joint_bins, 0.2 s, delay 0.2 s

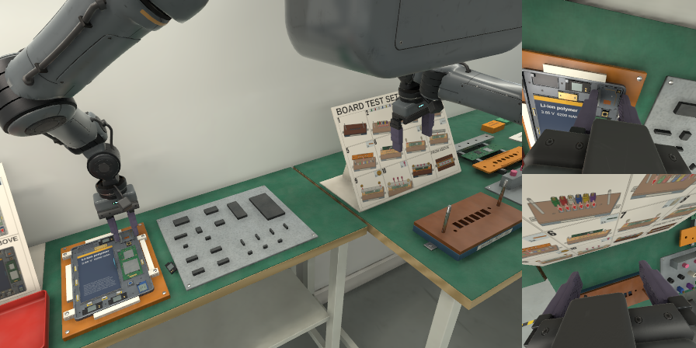R joints -35 10 8 134 3 -100 -1, 238 -351 174, 1 -20 -98, -4 -98 20, 94. L joints 43 48 -73 64 -59 -18 96, 451 415 26, -1 1 -100, -1 -100 -1, 36. Torso joints 598. Base. Camera -362 405 587, 78 -38 -49, -46 -89 -6

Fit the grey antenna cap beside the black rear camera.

128 128 128 128 128 128 128 255 128 128 128 128 128 128 128 0 128 128 128 128
